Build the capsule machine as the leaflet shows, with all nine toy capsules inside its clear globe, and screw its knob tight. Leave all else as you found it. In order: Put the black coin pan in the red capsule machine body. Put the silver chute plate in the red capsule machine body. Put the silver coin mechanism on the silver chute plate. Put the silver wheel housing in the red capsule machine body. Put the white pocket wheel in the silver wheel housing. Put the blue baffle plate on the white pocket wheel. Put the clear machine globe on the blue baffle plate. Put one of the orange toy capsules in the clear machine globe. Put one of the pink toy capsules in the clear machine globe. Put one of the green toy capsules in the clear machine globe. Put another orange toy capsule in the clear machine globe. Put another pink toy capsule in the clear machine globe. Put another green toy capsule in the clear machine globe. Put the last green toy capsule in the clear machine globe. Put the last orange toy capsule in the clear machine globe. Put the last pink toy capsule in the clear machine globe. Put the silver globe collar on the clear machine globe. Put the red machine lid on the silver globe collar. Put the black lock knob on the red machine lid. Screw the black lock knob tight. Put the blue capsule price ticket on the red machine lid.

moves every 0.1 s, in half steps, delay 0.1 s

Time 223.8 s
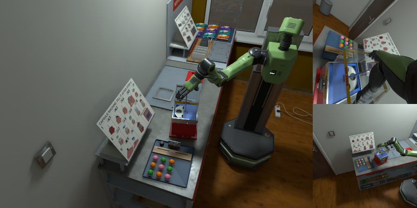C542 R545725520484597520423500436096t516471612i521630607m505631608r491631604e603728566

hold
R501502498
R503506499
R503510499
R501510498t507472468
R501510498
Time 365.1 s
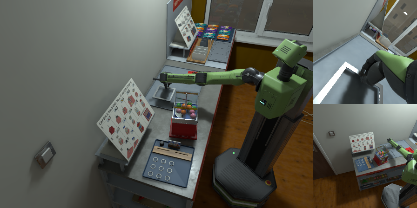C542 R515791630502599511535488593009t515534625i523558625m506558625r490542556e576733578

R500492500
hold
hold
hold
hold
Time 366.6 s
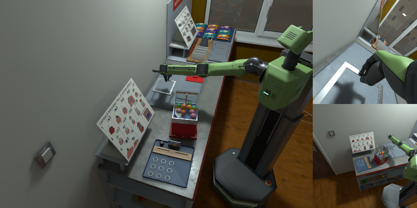C542 R515772630503599512535488593009t515534625i523558625m506557625r490542556e576714578

R500452500e500454500
R500456500e500456500
R501464498e501460498
R501480498e499472497
hold
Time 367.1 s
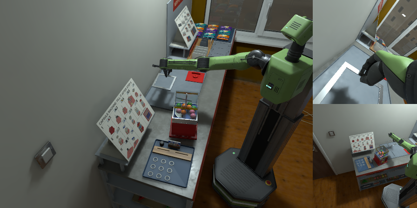C542 R515761630502599512535488593009t515534625i523558625m506557625r490542556e576704577

hold
hold
hold
R500496500
R494488494500496500500
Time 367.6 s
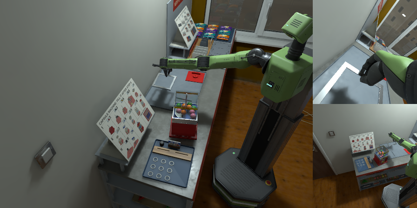C542 R515761630502599511535488593009t515534625i523558625m506557625r490542556e576704577

R482474483500490500500
R470458472500482500500
R460442461500476500500
R455432454499470502500
R454426451499468502500
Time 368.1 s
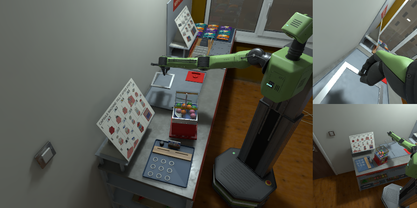C542 R508751623501599512521488597009t515534625i523558625m506557625r490542556e576703578

R458424449497466501500
R460424448498466499500e494488499
R463426447499466502500t501522492m500492497r500501500
R468430447499466502500
R469424448499466502500
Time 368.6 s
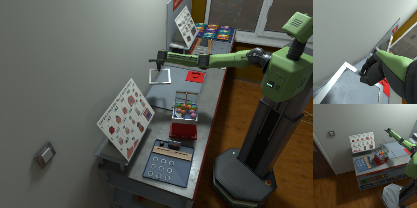C542 R497732610497599512491488599009t514534625i523557625m506558625r490543556e575701578

R475428447498466499500
R476428445498466499500
R476428445499466502500
R477430446499468502500
R479430447497468501500
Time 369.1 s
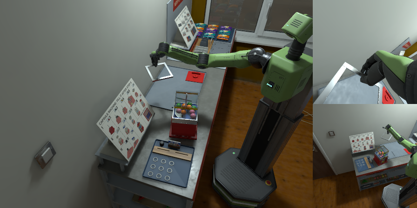C542 R491713596493599510461488591009t514534625i523557625m506558625r490543556e572697575

R480432450496470503500
R481440453495474504500
R484450459497478505500
R488460468498484503500
R493472480496490503500t503522492m499491496
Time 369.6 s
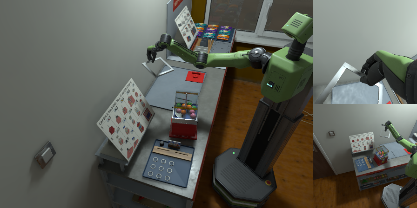C542 R486698584489599506441489580009t514534625i523557625m506558625r490543556e568693569

R496486491
hold
R500500500500500500500
hold
hold
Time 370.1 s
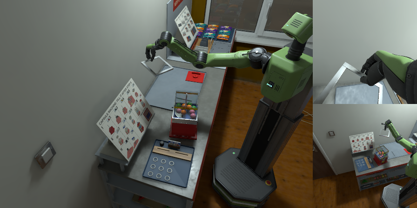C542 R485696582488599504439489578009t514534625i523557625m506558625r490543556e567692569

hold
R503498499
hold
hold
hold
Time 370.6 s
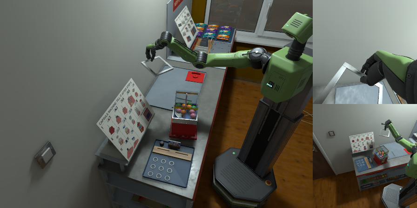C542 R485696582488599504439489578009t514534625i523557625m506558625r490543556e567692569

B500500503
B500500512
B500500526
R500500496 B500500541
R499500493 B500500553
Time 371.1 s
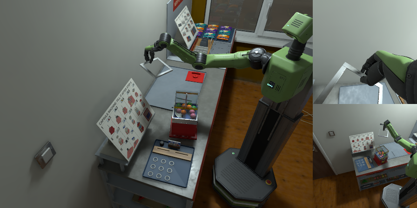C542 R481696569488599503434489574009t514534625i523557625m506558625r490543556e564692561

R499500493 B500500562
B500500569
R504498497 B500500575
B500500578
R502498497 B500500579
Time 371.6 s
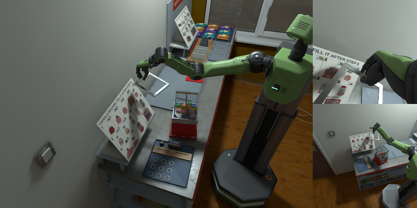C542 R473696516487599500417489555009t514534625i523557625m506558625r490543556e555693529

R501498498500498500500 B500500576
B500500571
R501498503500500500500 B500500563
B500500553
B500500541
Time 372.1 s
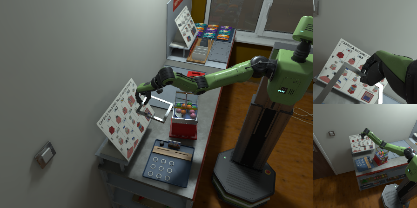C542 R479696465488599497406489533009t514534625i523557625m506558625r490543556e555693498

B500500529
R498498503 B500500515
R499498506 B497500504
B490500499
B479500499
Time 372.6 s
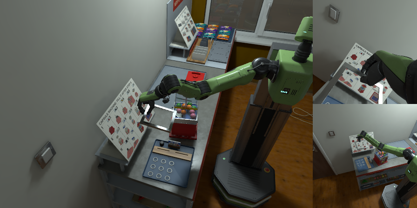C542 R482696455488599497405489528009t514534625i523557625m506558625r490543556e557693493

B468500499
B458500499
B450500498
B443500498
B437500498
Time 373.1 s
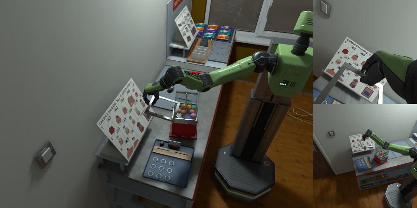C542 R489696477488599497405489528009t514534625i523557625m506558625r490543556e564692514

R502498501t504522492 B433500499
B430500499
B429500499
B430500499
B434500499
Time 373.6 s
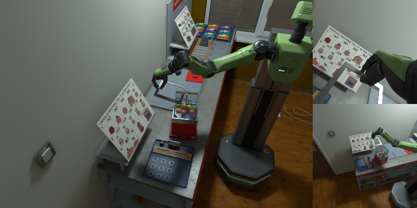C542 R502696513488599497405489528009t515534625i523557625m506557625r490543556e576692549

B438500499
B444500499
B452500499
B461500499
B470500499
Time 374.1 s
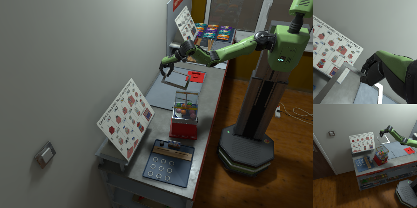C542 R511695540488599497405489529009t515534625i523557625m506557625r490543556e585692575

B481500500
B491500501
B498500510
B501500527
R503500495 B501500545
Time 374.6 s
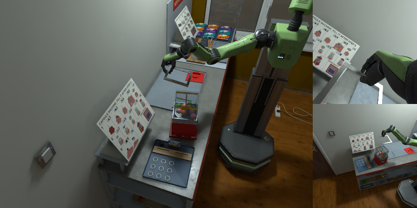C542 R514696539488599496404489526009t515534625i523557625m506557625r490543556e588692576

Rt502523492 B500500551
B500500544
B500500527
R497498505
R494498506
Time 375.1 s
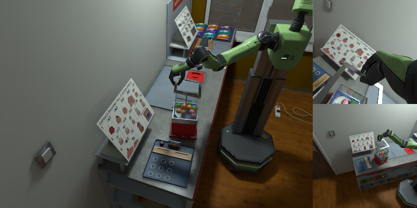C542 R524696513488599495402489514009t515534625i523557625m506557625r490543556e592693561

hold
hold
hold
R503500499
hold
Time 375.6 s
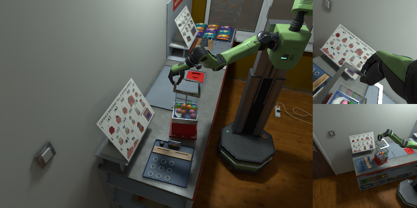C542 R523696514488599495402489514009t515534625i523557625m506557625r490543556e592692561

hold
hold
hold
hold
R500510500e500510500
